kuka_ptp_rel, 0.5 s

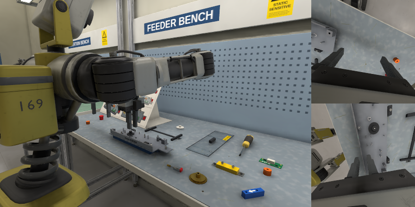R joints 98 21 -99 119 -87 81 13, 319 -25 102, 0 0 -100, 100 -9 0, 23. L joints 110 61 -116 119 -85 78 -124, 379 253 102, 0 0 -100, -1 100 0, 110. Torso joints 427. Base. Camera -221 -506 343, 82 54 -20, 55 -83 0

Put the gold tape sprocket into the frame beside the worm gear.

R: PTP_REL {A1 2.04, A2 24.69, A3 -4.01, A4 14.48, A5 -0.81, A6 3.11, A7 12.48}
R: GRIP(25.7)
L: PTP_REL {A1 -0.62, A2 11.74, A3 -0.05, A4 -11.96, A5 -1.23, A6 2.92, A7 9.74}
L: GRIP(45.7)
